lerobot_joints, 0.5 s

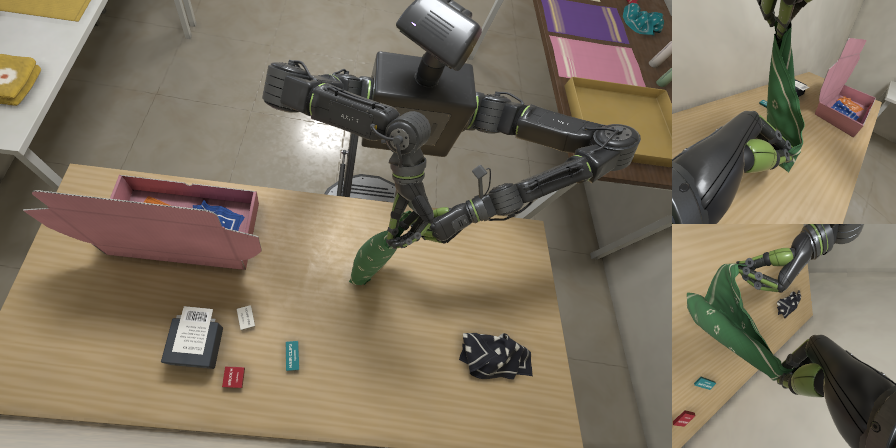R joints 135 28 -100 87 107 -74 -47, 520 -97 386, 64 -38 -67, 7 89 -44, 0, tips 13 48 124, 23 52 126, 3 45 125, -13 47 122, -28 49 109. L joints 128 46 -122 120 133 -19 32, 391 1 232, -33 -63 -70, -86 50 -5, 0, tips 14 -45 125, 22 -51 126, 6 -49 127, -12 -47 121, -28 -49 109. Torso joints 328. Base. Camera 835 -256 1082, -43 5 -90, -8 99 10
{"right_j1.pos": 135.3, "right_j2.pos": 27.9, "right_j3.pos": -99.6, "right_j4.pos": 87.0, "right_j5.pos": 106.7, "right_j6.pos": -74.4, "right_j7.pos": -47.2, "right_grip.pos": 0, "right_thumb_x.pos": 13.0, "right_thumb_y.pos": 48.0, "right_thumb_z.pos": 123.7, "right_index_x.pos": 22.8, "right_index_y.pos": 52.4, "right_index_z.pos": 126.3, "right_middle_x.pos": 2.7, "right_middle_y.pos": 45.2, "right_middle_z.pos": 124.7, "right_ring_x.pos": -12.8, "right_ring_y.pos": 46.9, "right_ring_z.pos": 121.6, "right_little_x.pos": -27.7, "right_little_y.pos": 49.0, "right_little_z.pos": 109.5, "left_j1.pos": 128.1, "left_j2.pos": 45.7, "left_j3.pos": -122.2, "left_j4.pos": 120.4, "left_j5.pos": 133.5, "left_j6.pos": -18.6, "left_j7.pos": 31.7, "left_grip.pos": 0, "left_thumb_x.pos": 14.2, "left_thumb_y.pos": -44.8, "left_thumb_z.pos": 125.0, "left_index_x.pos": 22.2, "left_index_y.pos": -50.9, "left_index_z.pos": 125.9, "left_middle_x.pos": 5.7, "left_middle_y.pos": -49.4, "left_middle_z.pos": 126.8, "left_ring_x.pos": -12.5, "left_ring_y.pos": -46.9, "left_ring_z.pos": 121.2, "left_little_x.pos": -27.5, "left_little_y.pos": -49.1, "left_little_z.pos": 109.2, "t1.pos": 327.8, "forward.pos": 0.0, "left.pos": 0.0, "turn_left.pos": 0.0}

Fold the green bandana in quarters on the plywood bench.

{"right_j1.pos": 130.0, "right_j2.pos": 29.9, "right_j3.pos": -95.9, "right_j4.pos": 82.2, "right_j5.pos": 115.5, "right_j6.pos": -81.1, "right_j7.pos": -64.4, "right_grip.pos": 0, "right_thumb_x.pos": 19.3, "right_thumb_y.pos": 78.4, "right_thumb_z.pos": 107.9, "right_index_x.pos": 18.5, "right_index_y.pos": 29.5, "right_index_z.pos": 116.0, "right_middle_x.pos": 5.0, "right_middle_y.pos": 37.8, "right_middle_z.pos": 120.5, "right_ring_x.pos": -12.8, "right_ring_y.pos": 47.6, "right_ring_z.pos": 121.6, "right_little_x.pos": -27.7, "right_little_y.pos": 48.9, "right_little_z.pos": 109.4, "left_j1.pos": 138.2, "left_j2.pos": 41.7, "left_j3.pos": -127.5, "left_j4.pos": 119.8, "left_j5.pos": 123.3, "left_j6.pos": -25.8, "left_j7.pos": 40.6, "left_grip.pos": 0, "left_thumb_x.pos": 18.9, "left_thumb_y.pos": -79.8, "left_thumb_z.pos": 107.9, "left_index_x.pos": 18.6, "left_index_y.pos": -29.4, "left_index_z.pos": 116.2, "left_middle_x.pos": 4.8, "left_middle_y.pos": -37.6, "left_middle_z.pos": 120.4, "left_ring_x.pos": -12.5, "left_ring_y.pos": -46.8, "left_ring_z.pos": 121.2, "left_little_x.pos": -27.4, "left_little_y.pos": -49.1, "left_little_z.pos": 109.2, "t1.pos": 328.5, "forward.pos": 0.0, "left.pos": -0.2, "turn_left.pos": 0.0}
